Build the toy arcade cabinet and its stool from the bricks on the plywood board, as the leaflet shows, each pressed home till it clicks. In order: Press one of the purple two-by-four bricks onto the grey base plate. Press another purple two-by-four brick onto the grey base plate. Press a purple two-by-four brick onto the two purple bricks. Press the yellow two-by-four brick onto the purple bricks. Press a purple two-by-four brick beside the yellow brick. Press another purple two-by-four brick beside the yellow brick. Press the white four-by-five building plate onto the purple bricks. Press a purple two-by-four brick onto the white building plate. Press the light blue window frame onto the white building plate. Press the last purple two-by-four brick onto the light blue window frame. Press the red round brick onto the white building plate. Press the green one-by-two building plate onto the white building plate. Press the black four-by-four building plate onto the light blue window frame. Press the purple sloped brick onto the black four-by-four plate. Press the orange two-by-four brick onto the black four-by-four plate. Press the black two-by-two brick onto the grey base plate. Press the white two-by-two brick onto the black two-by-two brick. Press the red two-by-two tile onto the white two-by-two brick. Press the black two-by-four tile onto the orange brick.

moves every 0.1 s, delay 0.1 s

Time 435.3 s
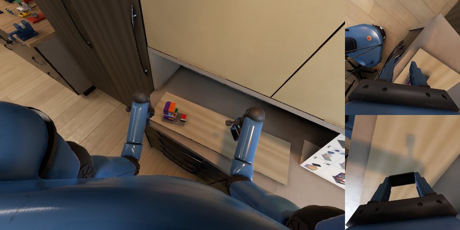C560 R589693328501600500489500599063e562652253 L461691349500600500511500599041e451654273

R454487527500506501500
R454487526500507501500
R453487524501506501500
R452487523501506500500
R451487522500506500500
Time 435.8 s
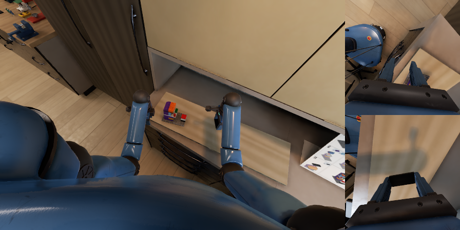C560 R561686343500600500502500600063e555648267 L461691349500600500511500599041e451654273

R451487521500506501500
R451487519500506501500
R450486518500506500500
R449486517500506500500
R449487516501506501500
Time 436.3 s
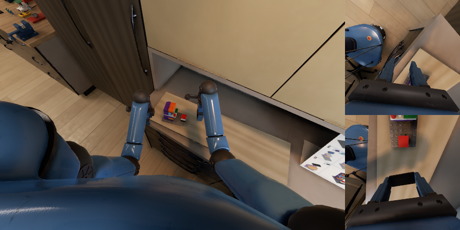C560 R533678354501600499514501599063e545641279 L461691349500600500511500599041e451654273

R450487516501506501500
R450487516500506501500
R449487516500506500500
R451489516500505500500
R460495513501504501500
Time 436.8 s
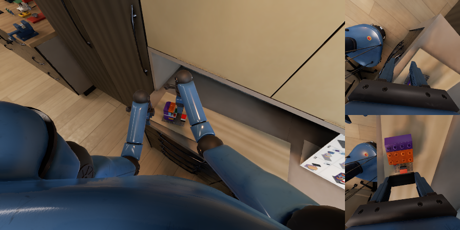C560 R505672363500600499525501597063e532630290 L461691349500600500511500599041e451654273

R471502509501504501500
R485503504
hold
hold
hold
